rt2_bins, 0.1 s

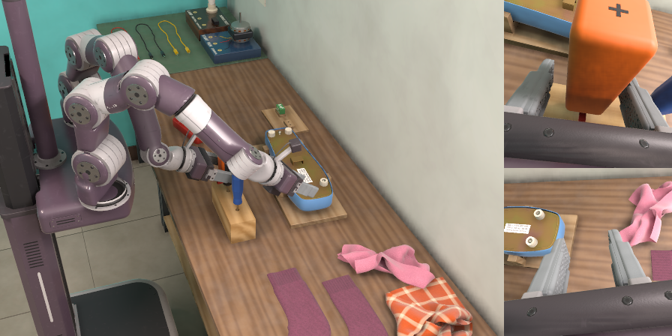R 532 -368 225, 76 17 -62, 22 -97 0, 46. L 403 -143 141, 89 1 -46, 2 -100 2, 74. Base. Camera 5 -1496 1206, 26 76 -60, 95 -32 1

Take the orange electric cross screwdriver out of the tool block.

0 128 128 128 128 128 128 131 128 128 129 128 129 128 163 128 128 128
